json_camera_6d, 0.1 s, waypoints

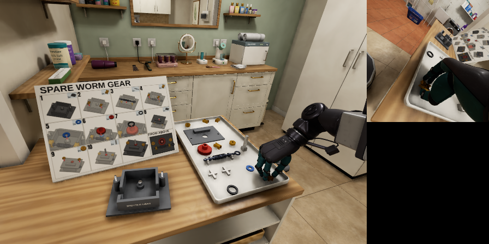R 284 175 597, -3 87 50, -98 6 -18, 23, tips 15 28 122, 24 66 123, 6 66 123, -9 31 78, -19 32 71. Base. Camera 1297, 4 -87 -50
{"arm": {"position": [0.284, 0.175, 0.597], "rotation": [0.184, 0.496, -0.849, -0.982, 0.062, -0.177], "gripper": 0.023, "thumb": [0.015, 0.028, 0.122], "index": [0.024, 0.066, 0.123], "middle": [0.006, 0.066, 0.123], "ring": [-0.009, 0.031, 0.078], "little": [-0.019, 0.032, 0.071]}, "base": [0.000, 0.000, 0.000]}

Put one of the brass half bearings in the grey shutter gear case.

{"arm": {"position": [0.284, 0.174, 0.597], "rotation": [0.189, 0.497, -0.847, -0.981, 0.065, -0.181], "gripper": 0.009, "thumb": [0.015, 0.036, 0.122], "index": [0.024, 0.058, 0.122], "middle": [0.006, 0.059, 0.123], "ring": [-0.009, 0.032, 0.078], "little": [-0.018, 0.032, 0.071]}, "base": [0.000, 0.000, 0.000]}
